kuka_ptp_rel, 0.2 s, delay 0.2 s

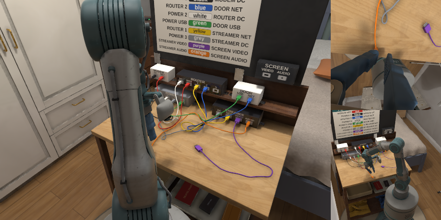R joints -31 10 123 -11 62 -131, 350 145 82, -13 -27 -95, -17 -94 29, 20. Torso joints 22. Base. Camera -209 -198 645, 74 37 -56, 42 -91 -5

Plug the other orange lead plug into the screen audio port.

PTP_REL {A1 -1.35, A2 0.56, A3 1.01, A4 -1.58, A5 -1.90, A6 -1.86}
